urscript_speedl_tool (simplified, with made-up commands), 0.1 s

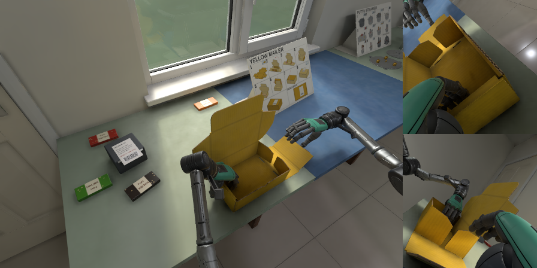R 365 616 562, -67 68 -29, -63 -73 -27, 87, tips 15 -2 125, 21 98 125, 4 100 125, -13 99 122, -28 99 105. L 63 659 384, -6 100 -2, -88 -6 -46, 64, tips 15 -7 125, 21 -86 125, 4 -86 125, -13 -87 122, -27 -89 109. Base. Camera 679, -1 70 71, 100 2 0

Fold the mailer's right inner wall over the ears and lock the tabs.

right: speedl(in_tool([0.009, 0.099, 0.111, -0.07, 0.20, -0.20]), a=5)
right: rq_move(21)
right: set_thumb([0.000, -0.011, 0.005])
right: set_index([0.000, 0.000, 0.000])
right: set_middle([0.000, 0.000, 0.000])
right: set_ring([0.000, 0.000, 0.000])
right: set_little([0.000, 0.000, 0.000])
left: speedl(in_tool([0.000, 0.000, 0.000, 0.00, 0.00, 0.00]), a=5)
left: rq_move(71)
left: set_thumb([0.000, 0.000, 0.000])
left: set_index([0.000, 0.000, 0.000])
left: set_middle([0.000, 0.000, 0.000])
left: set_ring([0.000, 0.000, 0.000])
left: set_little([0.000, 0.000, 0.000])
set_base([0.000, 0.000, 0.00])
